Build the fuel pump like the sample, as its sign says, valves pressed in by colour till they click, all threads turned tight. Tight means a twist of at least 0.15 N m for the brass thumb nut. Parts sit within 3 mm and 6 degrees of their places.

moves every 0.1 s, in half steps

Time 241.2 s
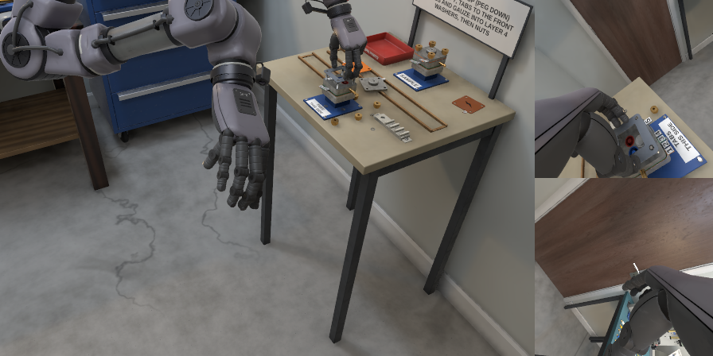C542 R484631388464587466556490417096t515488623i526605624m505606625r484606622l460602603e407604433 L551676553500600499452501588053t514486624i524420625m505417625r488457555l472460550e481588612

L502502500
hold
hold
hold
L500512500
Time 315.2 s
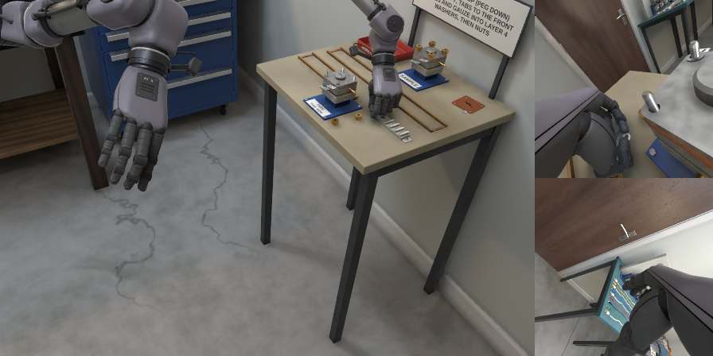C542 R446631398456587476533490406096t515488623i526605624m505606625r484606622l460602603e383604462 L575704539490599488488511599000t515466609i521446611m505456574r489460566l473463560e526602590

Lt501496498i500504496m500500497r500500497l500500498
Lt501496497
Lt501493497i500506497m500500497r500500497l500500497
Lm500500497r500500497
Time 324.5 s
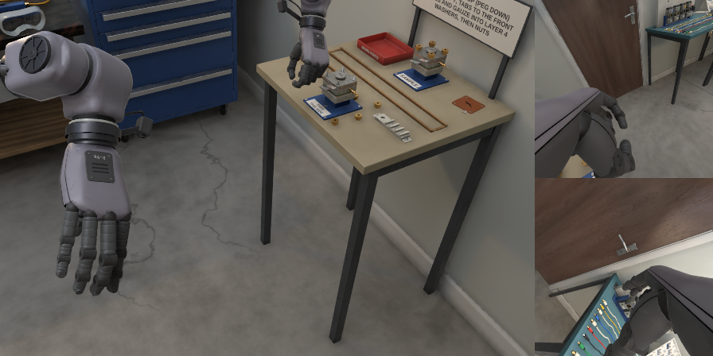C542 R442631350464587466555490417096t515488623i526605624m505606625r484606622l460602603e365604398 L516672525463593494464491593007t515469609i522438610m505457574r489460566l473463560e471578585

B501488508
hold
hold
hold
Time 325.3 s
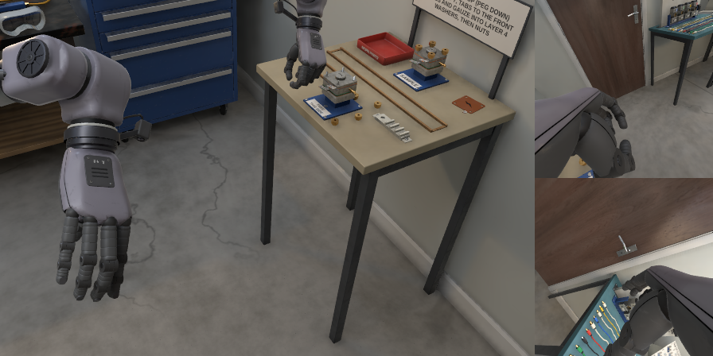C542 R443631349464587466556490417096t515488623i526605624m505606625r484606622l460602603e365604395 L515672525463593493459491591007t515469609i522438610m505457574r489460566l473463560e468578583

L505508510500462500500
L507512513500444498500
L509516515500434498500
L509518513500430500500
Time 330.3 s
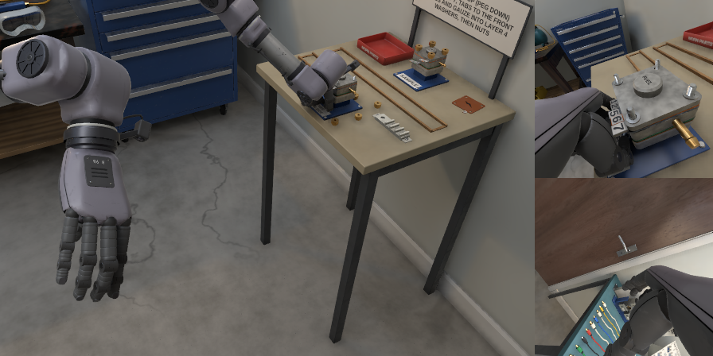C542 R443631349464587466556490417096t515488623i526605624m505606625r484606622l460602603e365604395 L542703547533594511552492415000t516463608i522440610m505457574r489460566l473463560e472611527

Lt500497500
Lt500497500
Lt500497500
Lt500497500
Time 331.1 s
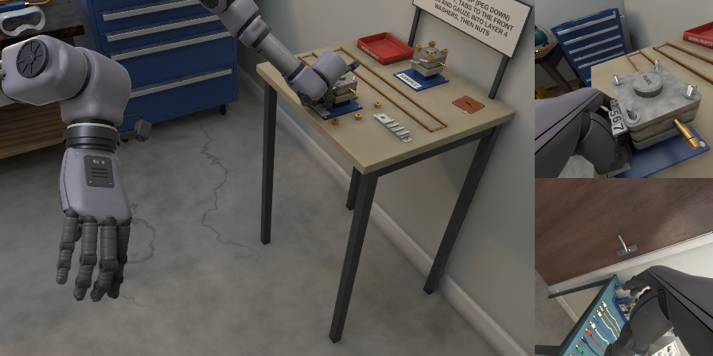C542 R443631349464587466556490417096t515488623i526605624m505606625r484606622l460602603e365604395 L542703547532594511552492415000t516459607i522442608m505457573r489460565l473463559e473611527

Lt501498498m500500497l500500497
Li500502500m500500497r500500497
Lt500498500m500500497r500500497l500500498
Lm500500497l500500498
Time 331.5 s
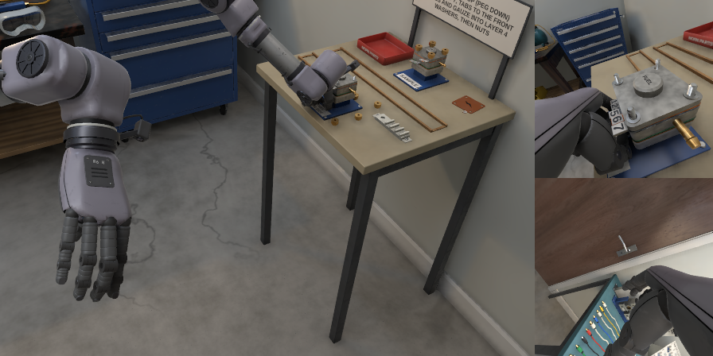C542 R443631349464587466556490417096t515488623i526605624m505606625r484606622l460602603e365604395 L542703547532594511552492415000t516457606i522444608m505457569r489460561l473463556e473611527

Lt500498500i500502499m500500497r500500497l500500498
Lm500500497l500500498
Lt500498499i500503499m500500497r500499497l500499498
L500500498m500500497l500499498
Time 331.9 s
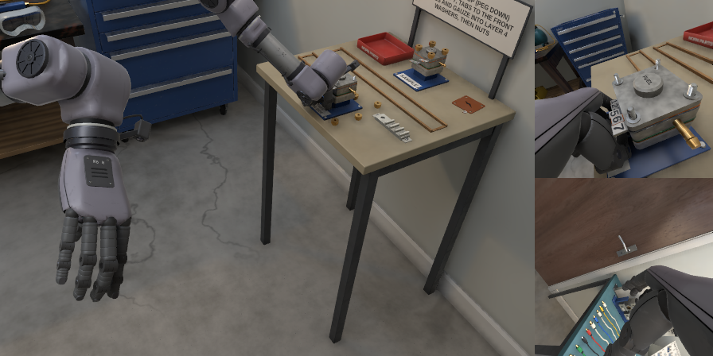C542 R443631349464587466556490417096t515488623i526605624m505606625r484606622l460602603e365604395 L542703547533594511552492415000t516456606i522445608m505456566r488459558l473462553e472611527

Lt500501501i500500501m500499498r500499499
Lt500500501m500499500r500499501l500499500
Lm500500502r500499502
L500494500t500501500m500500503r500500503l500500502
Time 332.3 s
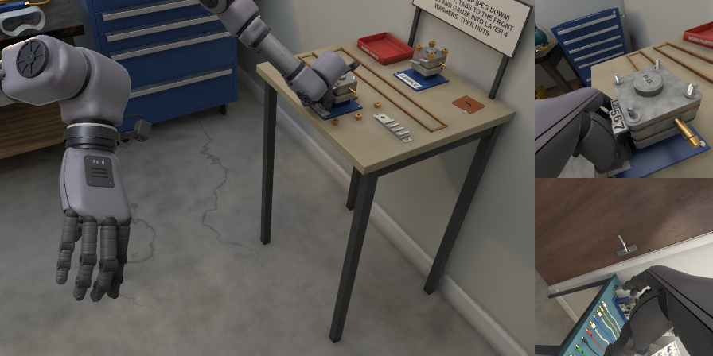C542 R443631349464587466556490417096t515488623i526605624m505606625r484606622l460602603e365604395 L542703547533594511552492415000t516457607i522445609m505456566r488458558l473461553e472611527

L500486500t500506500i500497500m500501505r500501504l500501504
L500470500t500511501i501494501m500500506r500501505l500501505
L502452500t500511501i501493501m500500506r500501505l500501505
L502432502m500500505r500501504
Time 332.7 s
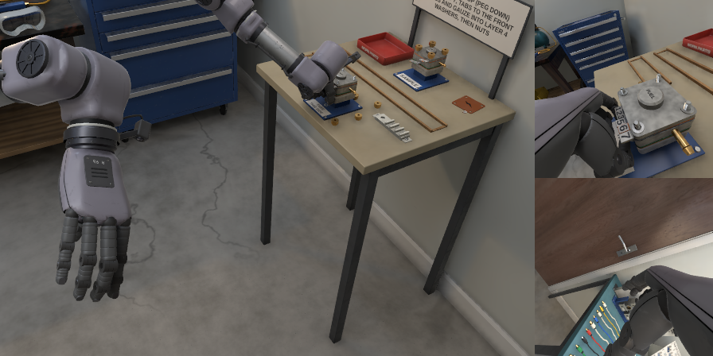C542 R443631349464587466556490417096t515488623i526605624m505606625r484606622l460602603e365604395 L541697547533594511552492415003t516466608i522439610m505456572r489459564l473462558e469611530

L502412502i500497500
L493422493i500501499m500500501
L478454478i500505497
L472494474i500507496
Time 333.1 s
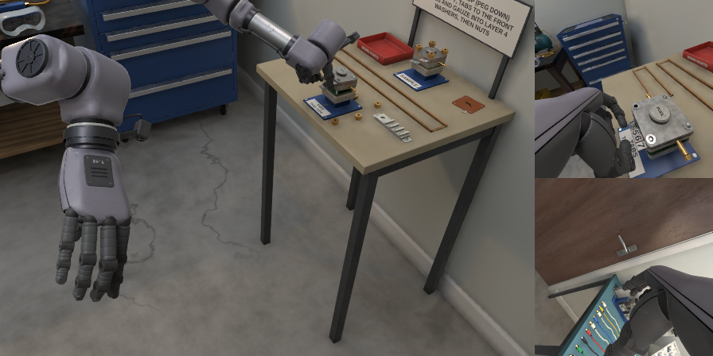C542 R443631349464587466556490417096t515488623i526605624m505606625r484606622l460602603e365603394 L538683544533594510552491415008t516469608i522436610m505456574r489460566l473462559e462611537

L458542475i500503499
L460554477i500501500
L475534484
L487516491
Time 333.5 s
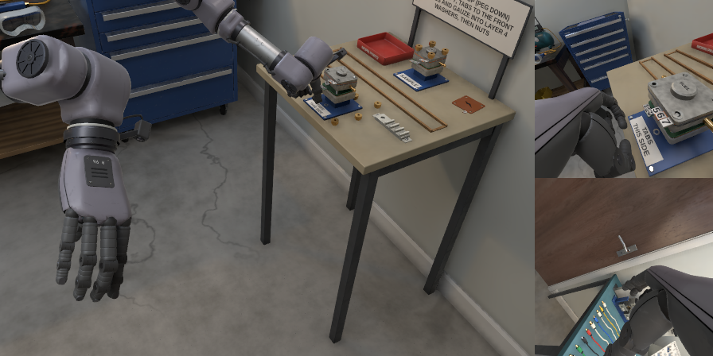C542 R443631349464587466556490417096t515488623i526605624m505606625r484606622l460602603e365604395 L531692540533594511552492415007t516469608i522438609m505456574r489460566l473462559e458612531

L494506497
hold
hold
Li500499501
Lt514493502i501489506m500500508r500500502
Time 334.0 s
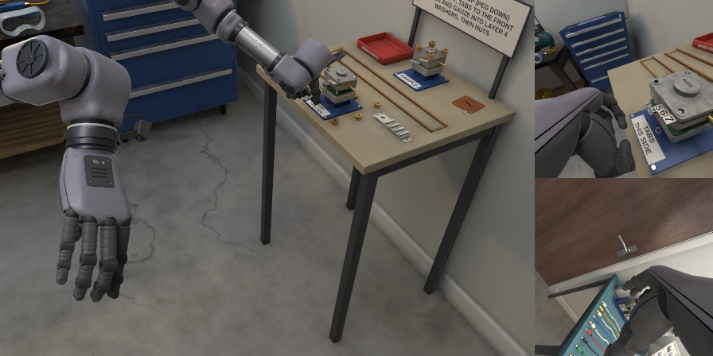C542 R443631349464587466556490417096t515488623i526605624m505606625r484606622l460602603e365604395 L531692540532594511552492415007t516469608i522438610m505456574r489460566l473462559e457612530

Lt536476499i504459509m500486535r500500519l500501508
Lt546459488i506436498m500441550r498471549l499491530
Lt534446473i506437485m500398524r494419545l491453543
Lt505446466m500408497r491399513l483418520
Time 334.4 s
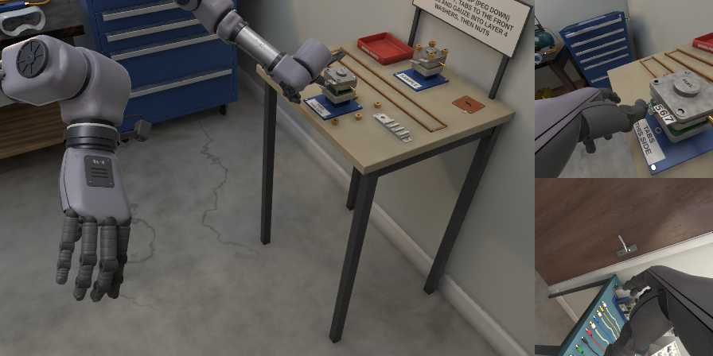C542 R443631349464587466556490417096t515488623i526605624m505606625r484606622l460602603e365604395 L531692540532594511552492415033t568423593i529370608m505381624r486412621l469440601e457612530

Lt493465476r493425487l485428499
Lt492485490i501496496m500486489
Lt496501502i499511510m500508505r500496497
Lt496515510i495541525m500548518r502523513l502508506
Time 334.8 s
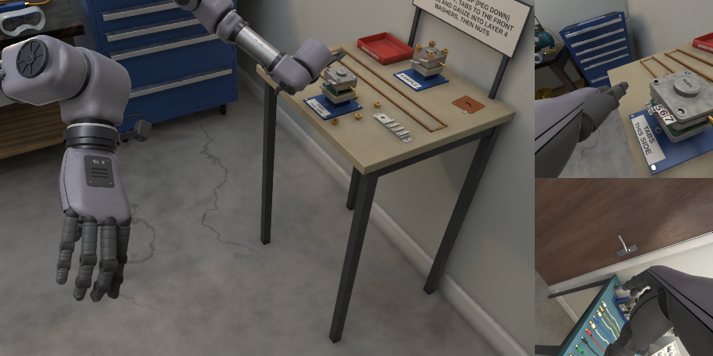C542 R443631349464587466556490417096t515488623i526605624m505606625r484606622l460602603e365604395 L531692540532594511552492415023t559400578i529367607m505358612r481361604l457382590e457612530

Lt487529512i492572526m500591499r507574511l509542514
Lt476541507i492578512m500588466r508595475l515574493
Lt467544496i495554500m500556451r505572450l513567465
Lt476531495i498524496r502529457l507538460
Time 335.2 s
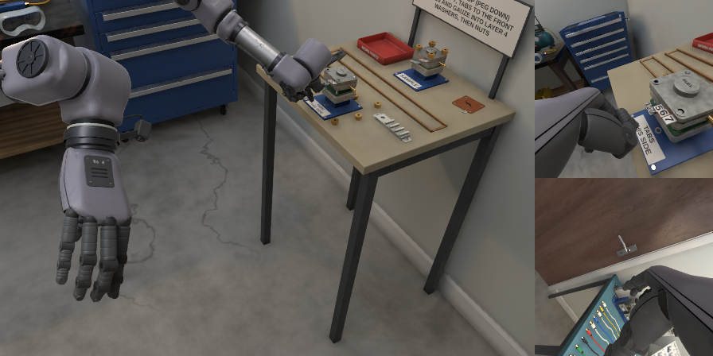C542 R443631349464587466556490417096t515488623i526605624m505606625r484606622l460602603e365604395 L531692540532594511552492415000t536438587i521445627m505453589r489457588l472454587e457612530

Lt487515495i499506498r500504482
Li500498501m500501495r500500494
L500498502t493504493r500500495l500500495
L502488504500504502500t493506493
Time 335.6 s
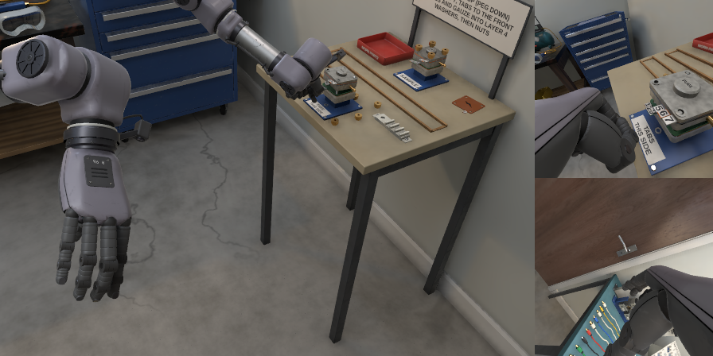C542 R443631349464587466556490417096t515488623i526605624m505606625r484606622l460602603e365604395 L531692540532594511552492415000t530452587i520463620m505457575r489460568l473463563e457612531

L506472505502506506500t493504493i501492503
L511446509505510510500t493504494i501490504
L515424513505516514500t494505495
L519414516508522519500t494505495i501487505
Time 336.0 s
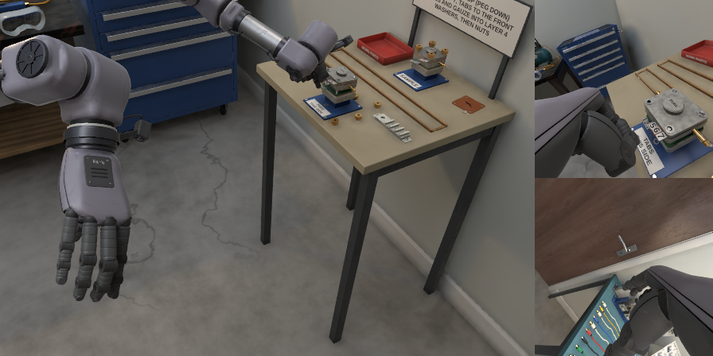C542 R443631349464587466556490417096t515488623i526605624m505606625r484606622l460602603e365603395 L532682542527596511545497411000t530455586i519465619m505457574r489460566l473462560e457611535

L522422520512526523500i501486506
L530446526518532529500t495505495
L535474531523538532500t495504497
L537492531525542532500t495504496
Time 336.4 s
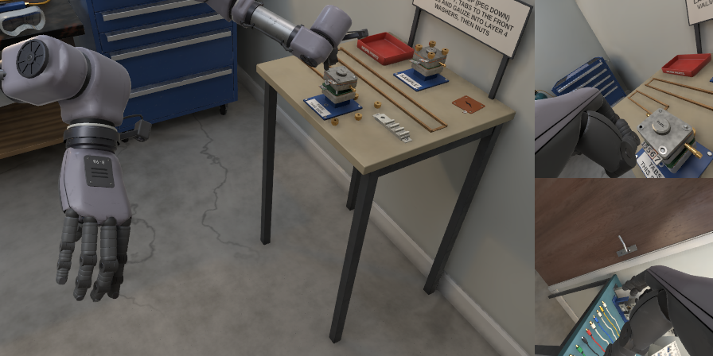C542 R443631349464587466556490417096t515488623i526605624m505606625r484606622l460602603e365604395 L538670548509598519519517403000t530456584i519466619m505457574r489460566l473462560e462610538

L530498528524538528500t495504495i501485506
L522500520520528518500t495505495
L515500511513518511500t496504496
Lt496505495i501484506
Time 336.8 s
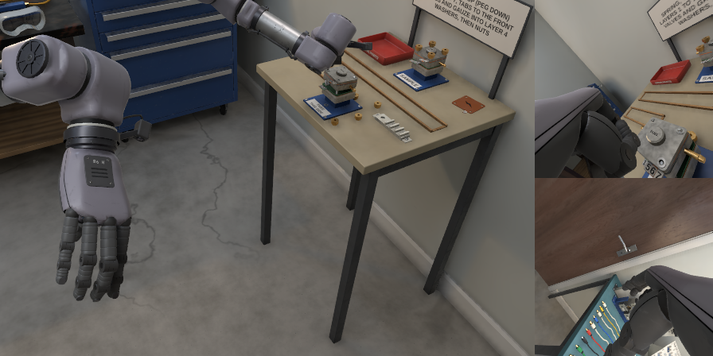C542 R443631349464587466556490417096t515488623i526605624m505606625r484606622l460602603e365604395 L542670552500595530499530405000t530458583i520463620m505457574r489460566l473462560e466610537

L502502500502502500500
hold
Lt498502498i501494502
L500502500t498501498i500495502
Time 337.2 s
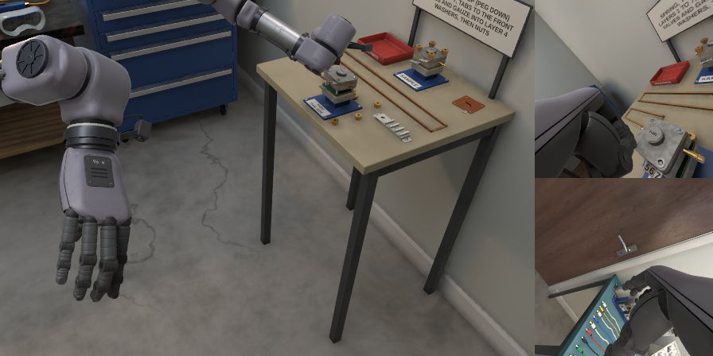C542 R443631349464587466556490417096t515488623i526605624m505606625r484606622l460602603e365604395 L542670552501595531498531405000t526459581i520453624m505457574r489460566l473462560e466610536

L500510500t497500499i500496501
L500518500t497500499i500498500
L500520500t498499499i500501500
L500518500t498499499
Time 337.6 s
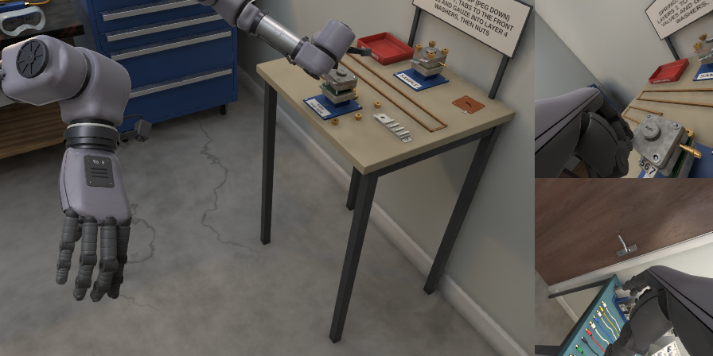C542 R443631349464587466556490417096t515488623i526605624m505606625r484606622l460602603e365604395 L542673552501595531498531405000t523458581i521451625m505457574r489460566l473462560e467611535

L500514500
L500510500t499499499
L500506500i500501500
L500506498
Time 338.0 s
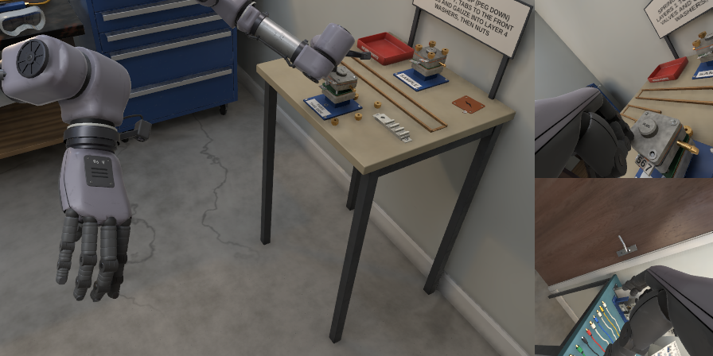C542 R443631349464587466556490417096t515488623i526605624m505606625r484606622l460602603e365604395 L542675553501595531498531405000t522457581i521452625m505457574r489460566l473462560e467611534

L500506498t499499500i500502499
L500508500
L500506500
hold
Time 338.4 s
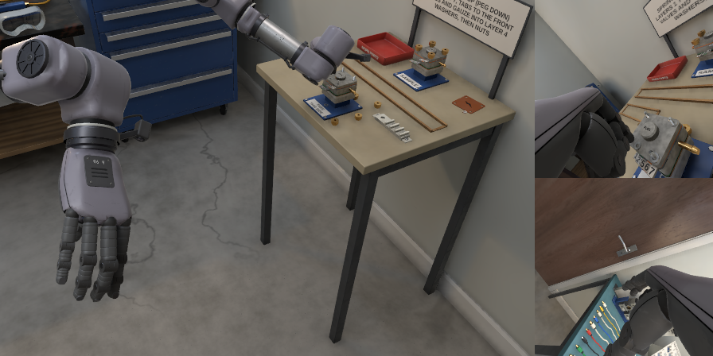C542 R443631349464587466556490417096t515488623i526605624m505606625r484606622l460602603e365604395 L542677552501595531498531405000t521457581i520456623m505457574r489460566l473462560e467611533

Lt500499500
hold
hold
L494496497495496492500
L485490491491490483500
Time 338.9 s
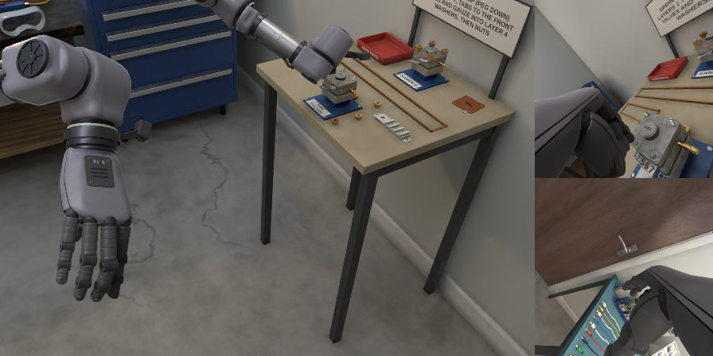C542 R443631349464587466556490417096t515488623i526605624m505606625r484606622l460602603e365604395 L542676552504596529501529404000t521457581i520456623m505457574r489460566l473462560e466611534

L470482482483484467500
L462474473476478454500
L455472468476474448500
L457474467480474448500
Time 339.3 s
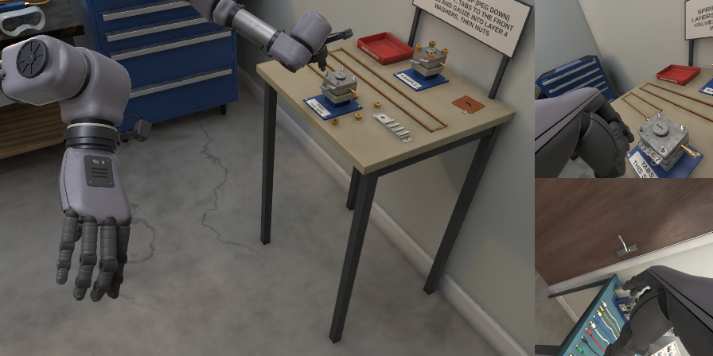C542 R443631349464587466556490417096t515488623i526605624m505606625r484606622l460602603e365604395 L536671546528594518520512403000t521457581i520456623m505457574r489460566l473462560e453610539

L468480475486480457500
L479488484494488470500
L493494493497494486500
L498498496
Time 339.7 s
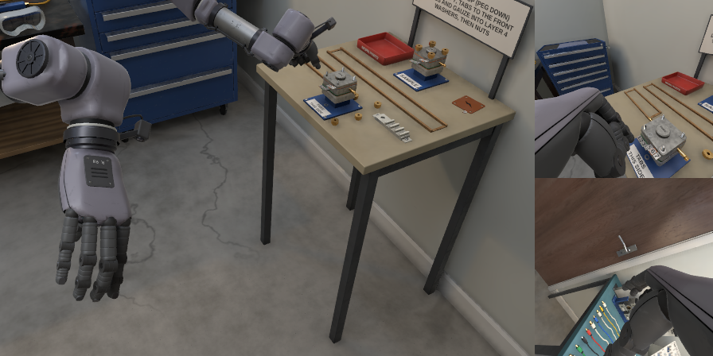C542 R443631349464587466556490417096t515488623i526605624m505606625r484606622l460602603e365604395 L532668542548586516532500405000t521457581i520456623m505457574r489460566l473462560e444610538

L500500500500500500500
hold
L500502500
R500508500e500508500 L500510500e500508500
R500524500e500524500 L500524500e500524500
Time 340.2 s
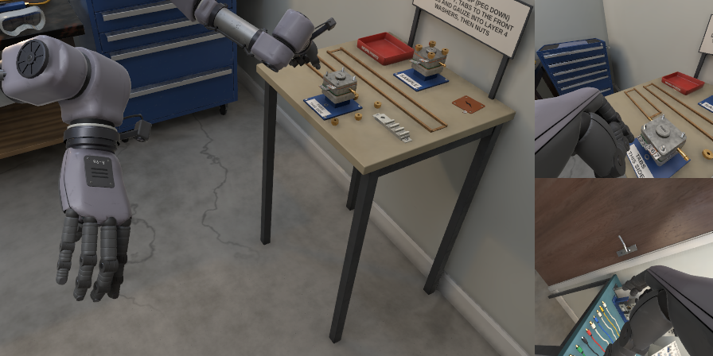C542 R443632349464587466556490417096t515488623i526605624m505606625r484606622l460602603e365604395 L532669542548587516532500405000t521457581i520456623m505457574r489460566l473462560e444610538

R500540500e500538502 L500538500e500538500
R500550500e500544506 L500550500e500544498
R500552500e499544508 L500552500e502544498
R500546500e498542502 L500544500e500542500
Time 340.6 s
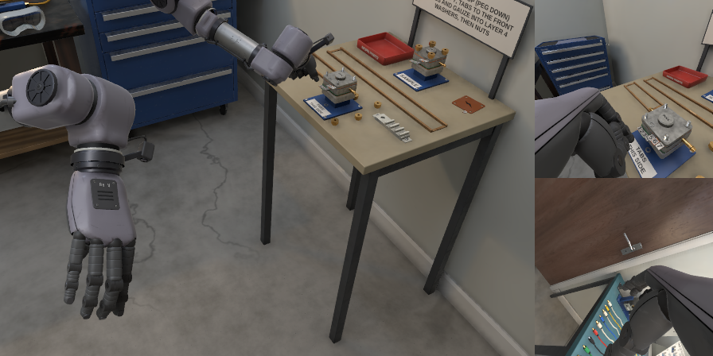C542 R443640349464587466556490417096t515488623i526605624m505606625r484606622l460602603e365613396 L532677542547587516532500405000t521457581i520456623m505457574r489460566l473462560e444619537

R500540500e500540500 L500540500e500542500
R500540500e500542500 L500540500e500542500
R500542502e500544500 L500542500e500544500
R500538500e500542496 L500536500e498544502
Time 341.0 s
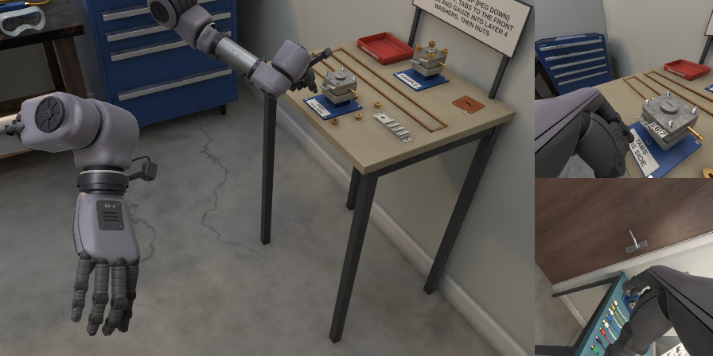C542 R443651349464587466556490417096t515488623i526605624m505606625r484606622l460602603e365622396 L532687542547587516532500405000t521457581i520456623m505457574r489460566l473462560e444627538

R500524500e501534490 L500524500e498536504
hold
hold
hold
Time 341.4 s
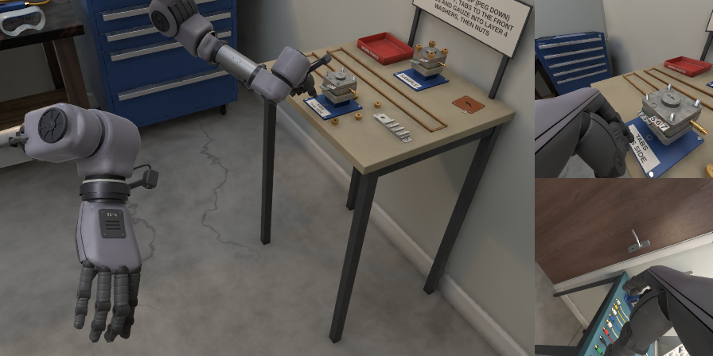C542 R443653349464587466556490417096t515488623i526605624m505606625r484606622l460602603e365626394 L532690542548587516532500405000t521457581i520456623m505457574r489460566l473462560e444632538

hold
hold
L502502504
L502502506
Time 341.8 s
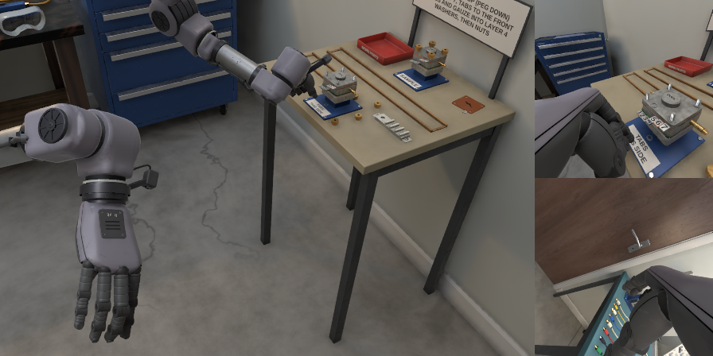C542 R443653349464587466556490417096t515488623i526605624m505606625r484606622l460602603e365626395 L532691543547587516532500405000t521457581i520456623m505457574r489460566l473462560e444632538

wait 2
L500500500
hold
L502502502
L506508503502498496500
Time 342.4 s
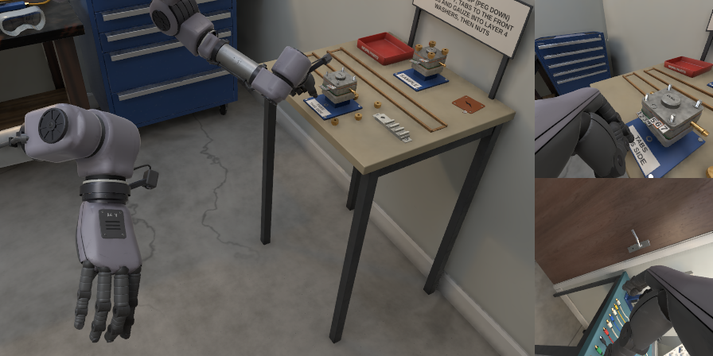C542 R443654349464587466556490417096t515488623i526605624m505606625r484606622l460602603e365626395 L532691543547587516532500405000t521457581i520456623m505457574r489460566l473462560e444632539

L513516507503498492500
L519524508503496488500
L521528510505496488500
L519526510505496490500
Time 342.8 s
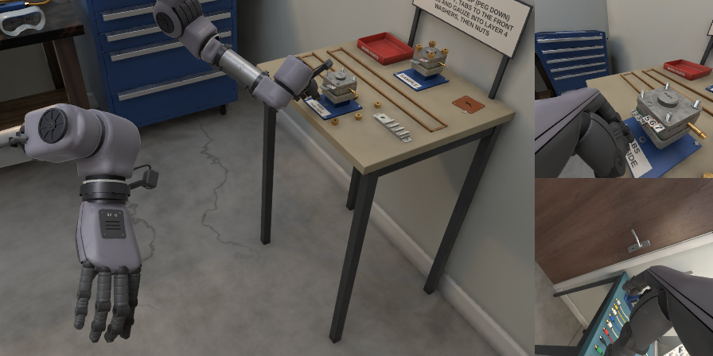C542 R443654349464587466556490417096t515488623i526605624m505606625r484606622l460602603e365626395 L536695545553582520534500406000t521457581i520456623m505457574r489460566l473462560e447633537

L517522509503498492500
L515518509
L515514509500500498500
L510508505
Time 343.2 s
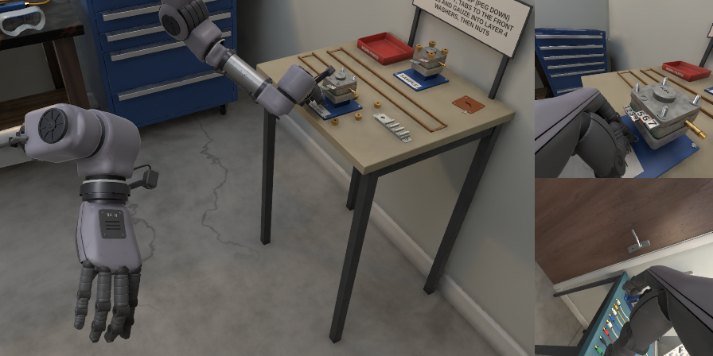C542 R443654349464587466556490417096t515488623i526605624m505606625r484606622l460602603e365626395 L539699547556580521535500406000t521457581i520456623m505457574r489460566l473462560e450633536

L506504501
L502502502
hold
hold
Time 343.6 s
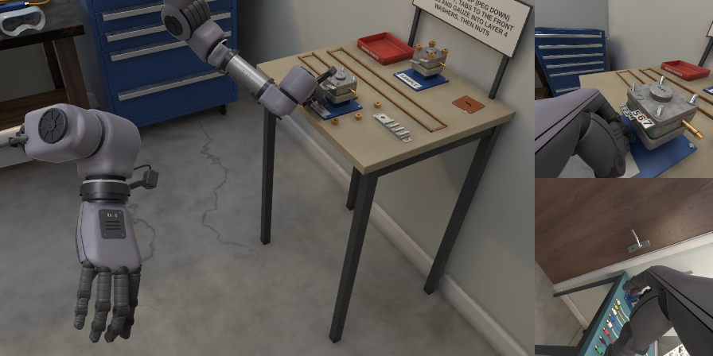C542 R443654349464587466556490417096t515488623i526605624m505606625r484606622l460602603e365626395 L540700547556580521535500406000t521457581i520456623m505457574r489460566l473462560e451633536

hold
L498502498
hold
L498502498
L498502500
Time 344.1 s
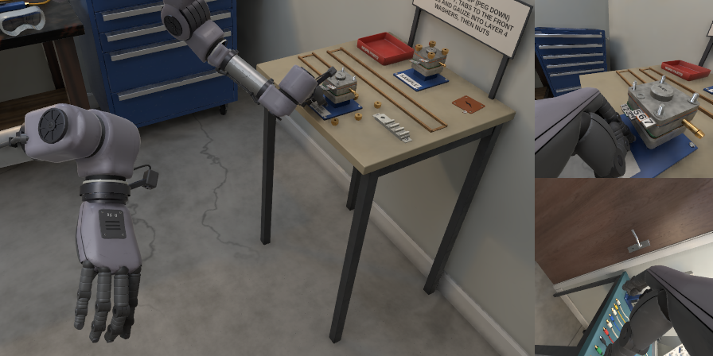C542 R443654349464587466556490417096t515488623i526605624m505606625r484606622l460602603e365626395 L540700547556580521535500406000t521457581i520456623m505457574r489460566l473462560e451633536

L496502498
L494502497
L492502495
L490502495i500497501
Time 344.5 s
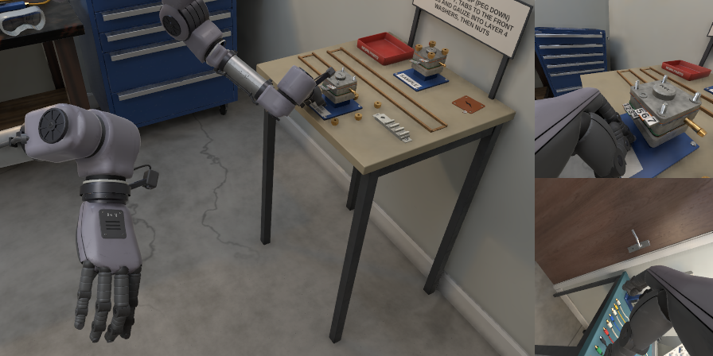C542 R443654349464587466556490417096t515488623i526605624m505606625r484606622l460602603e365626395 L539700547556580521535500406000t521457581i520456623m505457574r489460566l473462560e450633536

L490502495
L490502495
L490502495i500496501
L489502493
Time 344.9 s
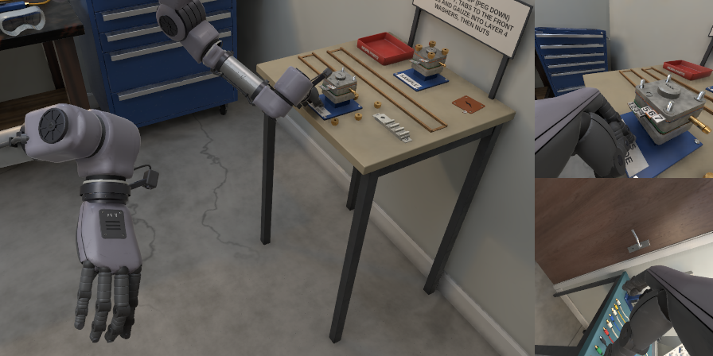C542 R443654349464587466556490417096t515488623i526605624m505606625r484606622l460602603e365626395 L537700545556580521535500406000t521456581i520455624m505457574r489460566l473462560e448633535

L489502493
L490502495i500495502
L494498499
L498492500
